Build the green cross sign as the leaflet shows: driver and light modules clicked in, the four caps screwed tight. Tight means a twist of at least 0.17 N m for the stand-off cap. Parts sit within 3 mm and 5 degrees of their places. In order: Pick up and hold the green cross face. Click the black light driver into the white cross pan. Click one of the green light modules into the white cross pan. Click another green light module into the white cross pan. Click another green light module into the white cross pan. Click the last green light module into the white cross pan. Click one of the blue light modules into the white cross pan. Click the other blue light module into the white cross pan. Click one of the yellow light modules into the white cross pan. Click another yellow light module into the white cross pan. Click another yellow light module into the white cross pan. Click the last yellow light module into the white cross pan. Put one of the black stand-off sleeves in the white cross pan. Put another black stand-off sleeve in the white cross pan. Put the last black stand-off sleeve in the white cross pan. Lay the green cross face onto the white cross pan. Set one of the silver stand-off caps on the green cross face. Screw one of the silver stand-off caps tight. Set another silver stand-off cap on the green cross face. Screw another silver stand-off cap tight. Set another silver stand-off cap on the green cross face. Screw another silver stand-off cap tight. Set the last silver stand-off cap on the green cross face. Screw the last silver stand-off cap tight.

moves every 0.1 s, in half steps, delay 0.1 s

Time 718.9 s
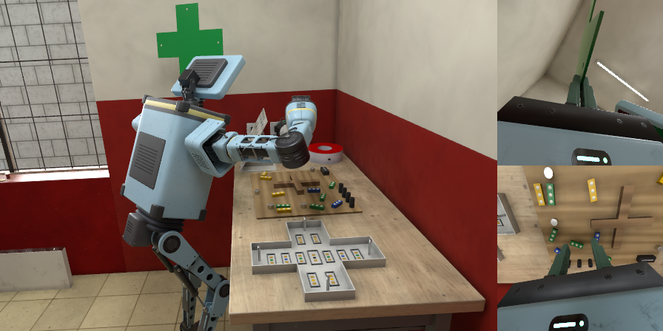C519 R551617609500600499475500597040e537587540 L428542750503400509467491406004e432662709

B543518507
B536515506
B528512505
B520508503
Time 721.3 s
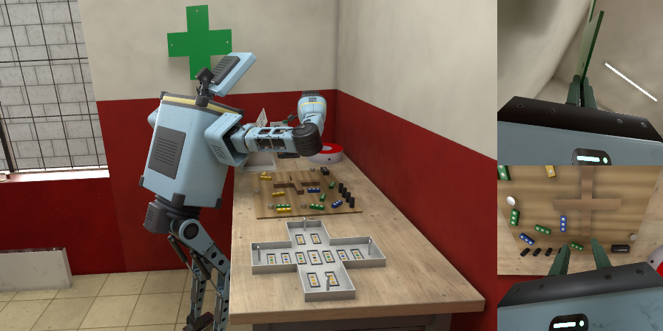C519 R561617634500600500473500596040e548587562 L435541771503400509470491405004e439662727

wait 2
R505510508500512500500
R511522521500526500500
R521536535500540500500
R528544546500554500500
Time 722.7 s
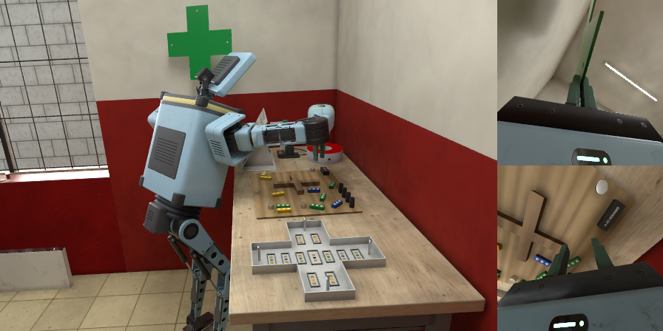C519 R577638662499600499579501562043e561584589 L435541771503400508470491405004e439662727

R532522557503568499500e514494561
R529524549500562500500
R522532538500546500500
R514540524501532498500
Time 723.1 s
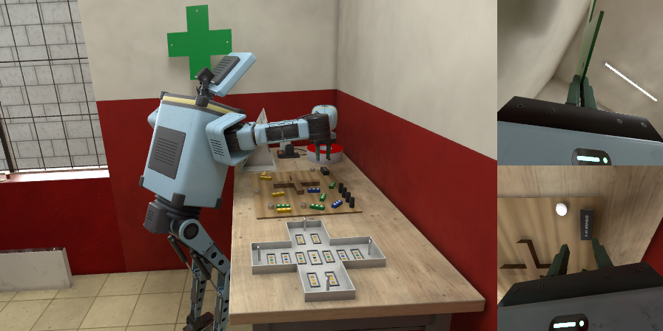C519 R584644674499600500598501518043e563584600 L435541771503400508470491405004e439662727

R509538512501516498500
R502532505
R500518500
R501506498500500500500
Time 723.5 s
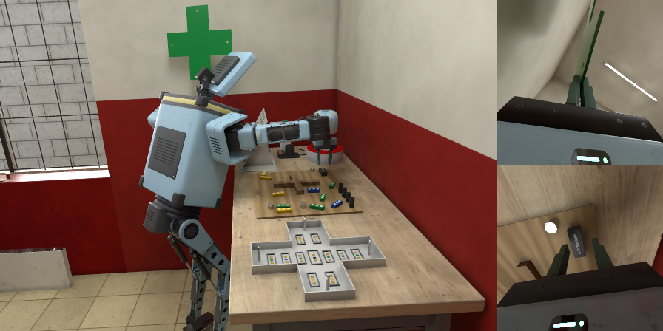C519 R585651676500600500600500508043e564587602 L435541771503400509470491405004e439662727

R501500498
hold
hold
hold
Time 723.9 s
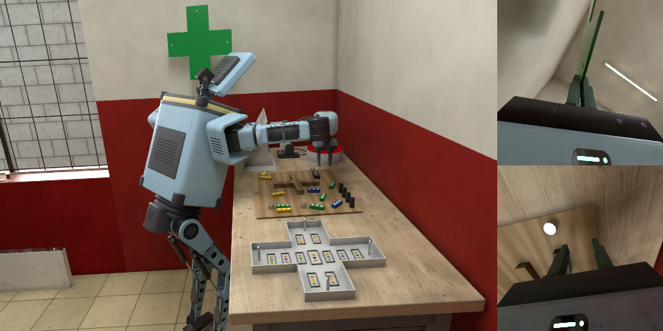C519 R585652676500600500600500507043e564587602 L435541771503400509470491405004e439662727

R489500490500502500500
R479500477500504500500
R468498465500506500500
R464498459500506500500
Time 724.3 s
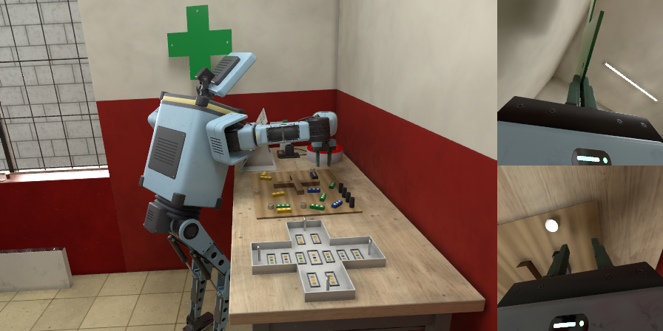C519 R582652673500600500600500505043e563587597 L435541772503400509470491405004e439662727

R467498462500504500500
R474500471500504500500
R487500484
hold
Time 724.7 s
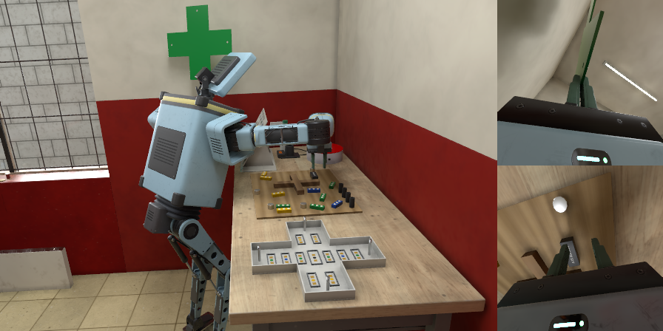C519 R576651666500600500600500502043e561588590 L435541771503400508470491405004e439662727

hold
R500500500
Re500494500
Le500500500
hold
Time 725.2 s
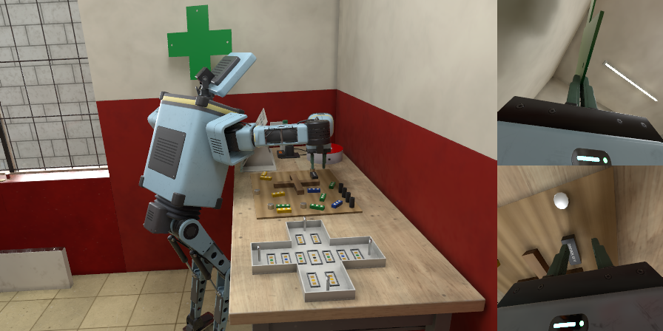C519 R576651665500600500600500502043e561587590 L435542772503400509470491405004e439662728

hold
hold
hold
R488498487
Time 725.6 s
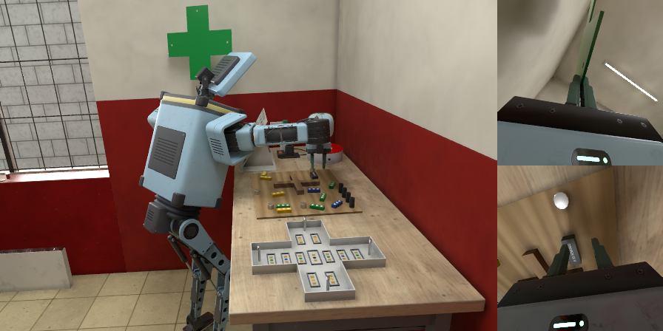C519 R576651666500600500600500502043e561586590 L435542772503400509470491405004e439662727

R476500472
R472500466
R473500469
R483500481
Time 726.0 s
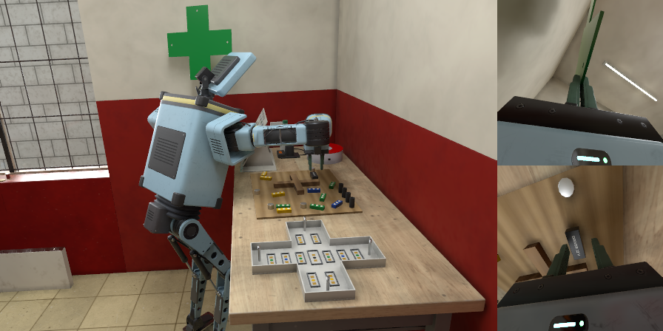C519 R571651660500600500600500502043e559588583 L435541771503400508470491405004e439662727

R494500493500498500500
hold
hold
hold
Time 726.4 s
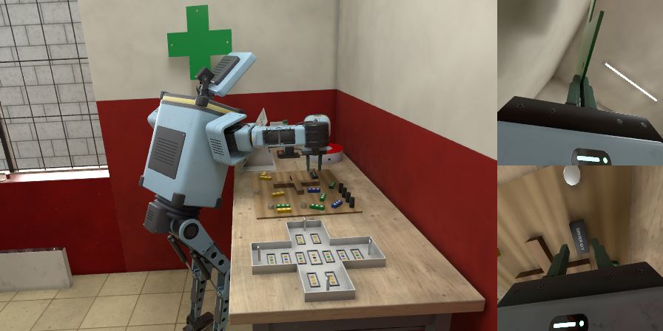C519 R570651658500600500600500503043e559588582 L435541772503400509470491405004e439662727

R500508500
R501516503
R501526503
R499532502
R500530500
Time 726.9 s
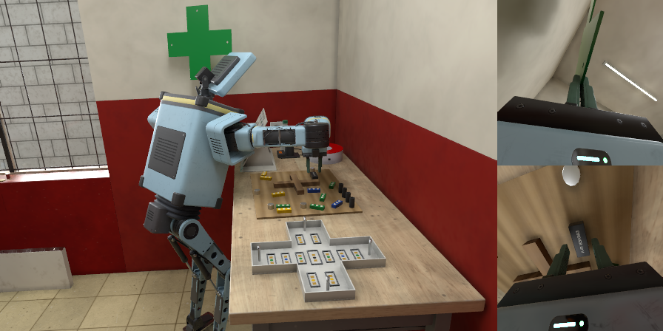C519 R570655659500600500600500503043e559589583 L435541772503400509470491405004e439662727

R500522500
R500512500
hold
hold
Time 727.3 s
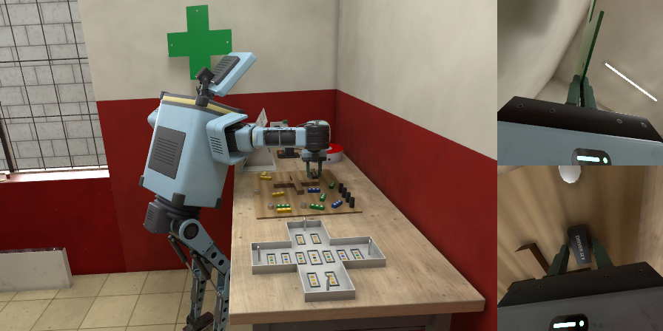C519 R570659659500600500600500503043e560590583 L435541771503400509470491405004e439662727

R500500500500500500460
R500500500500500500460
R500500500500500500460
hold
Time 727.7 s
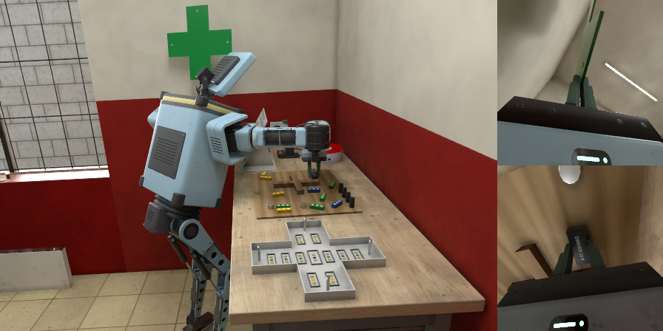C519 R570659659500600500600500503027e560590584 L435541771503400509470491405004e439662727

hold
hold
R500482500
R501462498
R500440496
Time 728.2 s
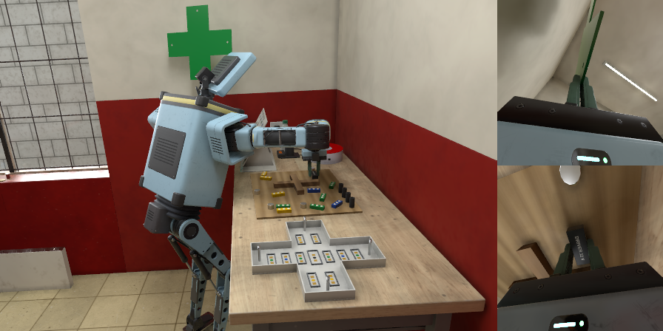C519 R570655659500600500600500503027e559589583 L435541772503400509470491405004e439662727

R498428489
R495428473
R493442450
R489464426
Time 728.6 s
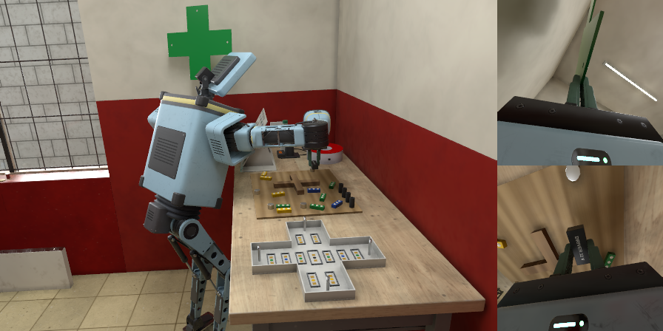C519 R569641653500600500600500503027e556587576 L435542772503400509470491405004e439662727

R485482407
R485494396500498500500
R487498391
R491500390
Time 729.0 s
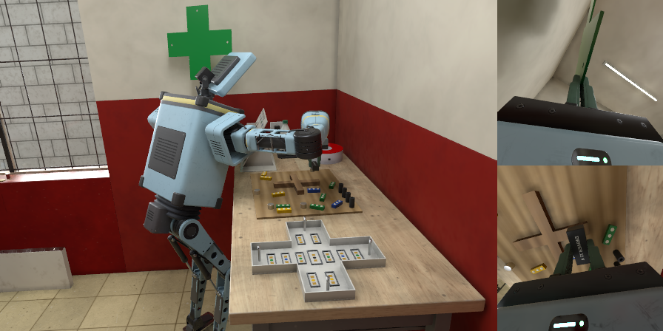C519 R566639632500600501600500504027e545592557 L435541771503400509470491405004e439662727

R494500389e423538425
R496502390e419544436
R496500390e420548445
R493500391e418534451
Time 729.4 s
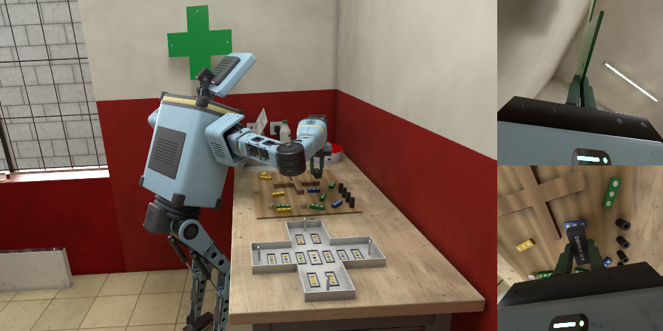C519 R565639608500600501600500504027e527602542 L435541771503400508470491405004e439662728

R487502391e412510450
R483500389497500501500e408486455 Le497502501
R485498390e408470462
R489500391e411456469
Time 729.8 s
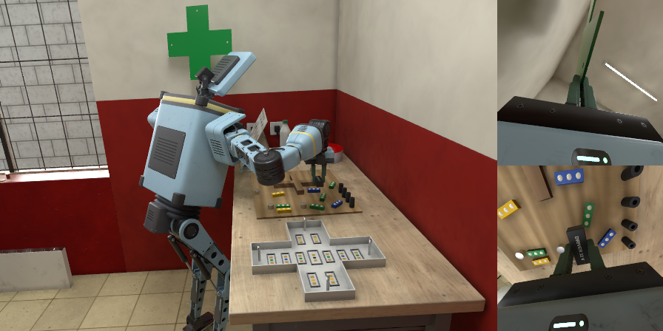C519 R562639584500600500600500504027e507600532 L435542772503400509470491405004e439662727

R493498391e417460476
R496498390500498500500e431480485
R496500388e443496492
R494500389e451502495
